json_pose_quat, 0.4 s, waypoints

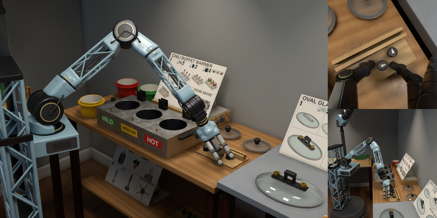R 800 -319 38, 45 -15 -88, -23 -97 5, 38, tips 0 -32 176, 30 123 158, 0 30 178, -30 125 157. Base. Camera -287 -1910 1066, 41 82 -39, 90 -44 0
{"arm": {"position": [0.800, -0.319, 0.038], "rotation": [0.050, 0.964, -0.105, 0.237], "gripper": 0.038, "thumb": [0.000, -0.032, 0.176], "index": [0.030, 0.123, 0.158], "middle": [0.000, 0.030, 0.178], "ring": [-0.030, 0.125, 0.157]}, "base": [0.000, 0.000, 0.000]}

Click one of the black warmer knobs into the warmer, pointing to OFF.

{"arm": {"rotation": [0.051, 0.964, -0.108, 0.237], "gripper": 0.032, "thumb": [0.000, -0.028, 0.176], "index": [0.030, 0.125, 0.156], "middle": [0.000, 0.026, 0.178], "ring": [-0.030, 0.124, 0.157]}}
